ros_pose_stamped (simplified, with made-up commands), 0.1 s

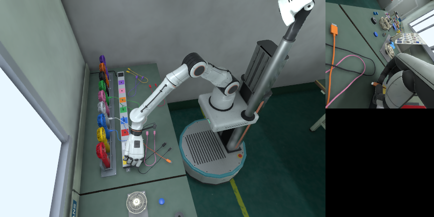R 728 248 24, 36 1 -93, 5 100 4, 0, tips 25 51 155, 26 80 156, 10 62 98, -14 58 88, -31 57 79. Base. Camera 669 787 1137, -15 -62 -77, -97 24 -1
pose: {position: {x: 0.7285, y: 0.2483, z: 0.0244}, orientation: {x: 0.030, y: 0.983, z: 0.013, w: 0.183}}
gripper: {position: 0.0000}
thumb: {thumb_x: 0.0246, thumb_y: 0.0515, thumb_z: 0.1546}
index: {index_x: 0.0259, index_y: 0.0796, index_z: 0.1565}
middle: {middle_x: 0.0095, middle_y: 0.0618, middle_z: 0.0983}
ring: {ring_x: -0.0144, ring_y: 0.0578, ring_z: 0.0880}
little: {little_x: -0.0306, little_y: 0.0566, little_z: 0.0793}
base: {forward: 0.0000, left: 0.0000, turn_left: 0.000}

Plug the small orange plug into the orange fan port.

pose: {position: {x: 0.7302, y: 0.2481, z: 0.0195}, orientation: {x: 0.031, y: 0.982, z: 0.016, w: 0.188}}
gripper: {position: 0.0006}
thumb: {thumb_x: 0.0248, thumb_y: 0.0531, thumb_z: 0.1540}
index: {index_x: 0.0259, index_y: 0.0783, index_z: 0.1560}
middle: {middle_x: 0.0095, middle_y: 0.0618, middle_z: 0.0982}
ring: {ring_x: -0.0142, ring_y: 0.0576, ring_z: 0.0881}
little: {little_x: -0.0299, little_y: 0.0567, little_z: 0.0799}
base: {forward: 0.0000, left: 0.0001, turn_left: 0.000}
